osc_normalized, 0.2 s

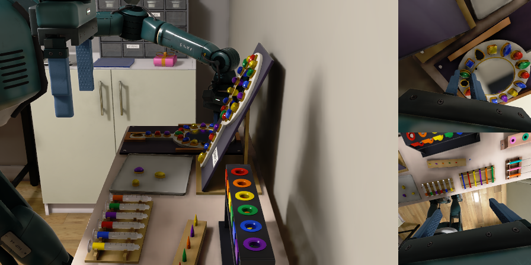R 301 -294 1122, 0 0 -100, 0 -100 0, 110. L 536 299 835, -1 0 -100, -70 71 0, 24. Base. Camera 458 -885 1290, 1 94 -35, 100 -1 1

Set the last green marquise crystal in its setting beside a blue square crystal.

[0.000, 0.000, 0.000, 0.000, 0.000, 0.000, -1.00, 0.002, 0.000, -0.009, 0.001, -0.006, 0.000, 0.29, 0.000, 0.000, 0.000]
